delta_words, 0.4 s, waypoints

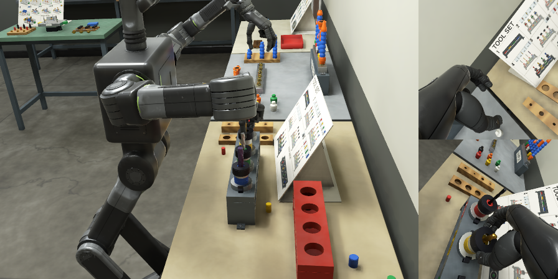R 78 654 1298, -1 100 0, 32 1 95, 42, tips 15 18 124, 24 76 125, 6 75 125, -10 43 56, -22 41 51. L 163 491 1687, 0 100 0, -88 0 47, 57, tips 15 -11 124, 24 -83 126, 6 -83 125, -10 -40 66, -22 -40 59. Base. Camera 832, -3 46 89, 100 7 0

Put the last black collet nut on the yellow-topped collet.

R left 1 down 6 tipaway 0 close 15t502517497i499491498m500493499r500500500l501499501 L left 1 up 1 open 1t500501500i500499500r500500500l500500500 B500500500
